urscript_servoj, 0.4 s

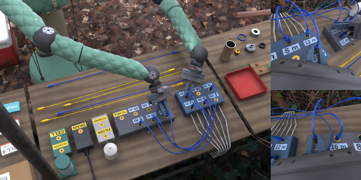R joints 89 -12 -111 45 -127 52 78, 1069 287 69, 76 2 -65, 4 -100 0, 13. L joints 59 48 -52 68 -82 54 -43, 1028 442 70, 53 -56 -64, -72 -69 0, 13. Torso joints 576. Camera 1548 -171 1305, -46 27 -85, 47 88 2
servoj([1.5464, -0.2026, -1.9290, 0.7857, -2.2214, 0.9093, 1.3537]) # right
rq_move(225) # right
servoj([1.0328, 0.8386, -0.9040, 1.1919, -1.4371, 0.9440, -0.7568]) # left
rq_move(225) # left
set_torso([0.576])

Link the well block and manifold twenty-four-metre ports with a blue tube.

servoj([1.5494, -0.2022, -1.9324, 0.7906, -2.2305, 0.9110, 1.3627]) # right
rq_move(193) # right
servoj([1.0335, 0.8397, -0.9027, 1.1908, -1.4333, 0.9488, -0.7578]) # left
rq_move(193) # left
